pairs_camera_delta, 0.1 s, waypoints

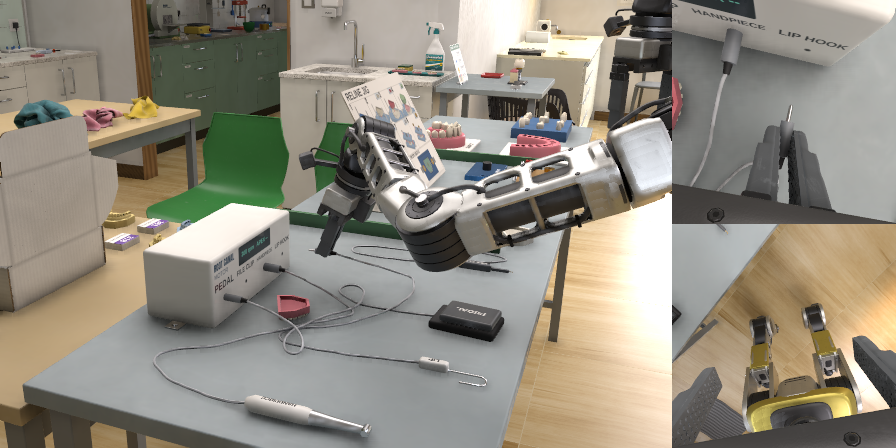R 469 -164 1105, -1 95 32, 83 -17 53, 110. L -17 39 1215, -35 83 42, 37 -29 88, 9. Camera 494, 1 -95 -32

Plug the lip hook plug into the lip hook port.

R: position x=+0 y=+0 z=+0 rotation rx=-0.1 ry=+0.5 rz=+0.1 | L: position x=-24 y=+7 z=+27 rotation rx=+0.1 ry=-0.1 rz=+0.1 grip=-9
